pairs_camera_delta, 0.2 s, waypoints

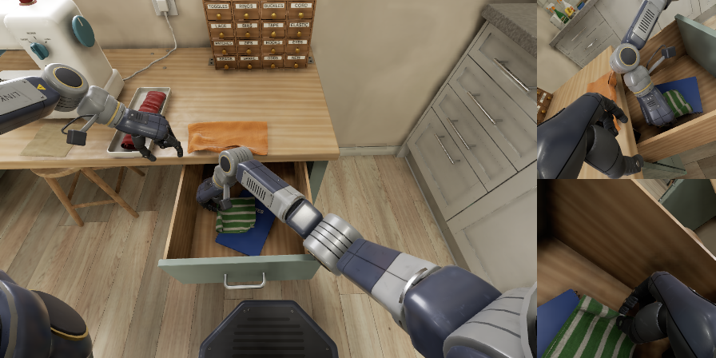R -166 94 768, 13 57 81, -99 8 10, 0, tips 16 39 123, 18 54 124, 6 45 63, -10 43 56, -22 42 51. L -268 -62 620, 5 56 82, -99 16 -5, 35, tips 15 -12 124, 15 -82 125, 7 -44 74, -10 -40 66, -21 -39 59. Base. Head 0 55. Camera 744, 0 -57 -82

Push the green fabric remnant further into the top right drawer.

R: position x=-2 y=+2 z=+4 rotation rx=+0.5 ry=-0.4 rz=+0.3 thumb thumb_x=+2 thumb_y=+16 thumb_z=-6 index index_x=+1 index_y=-16 index_z=-7 middle middle_x=+0 middle_y=-1 middle_z=+1 ring ring_x=-1 ring_y=-1 ring_z=+0 little little_x=+1 little_y=-1 little_z=+1 | L: grip=-1 thumb thumb_x=+0 thumb_y=+0 thumb_z=+0 index index_x=+0 index_y=+0 index_z=+0 middle middle_x=+0 middle_y=+0 middle_z=-1 ring ring_x=+0 ring_y=+0 ring_z=+0 little little_x=-1 little_y=+0 little_z=-1
